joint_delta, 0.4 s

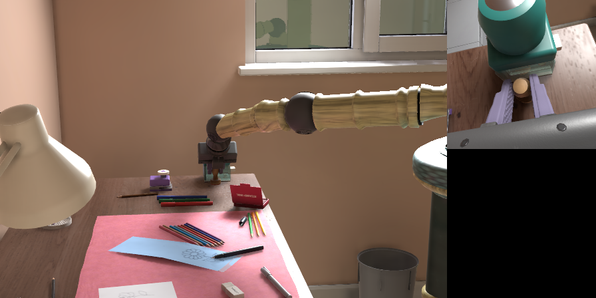R joints 70 94 -66 35 38 38 51, 14 -789 47, -48 -51 -72, -72 69 0, 23. Torso joints 671. Camera 1532 533 593, -74 -63 -23, -65 76 -1

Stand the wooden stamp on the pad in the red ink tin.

R495492505514500496491477
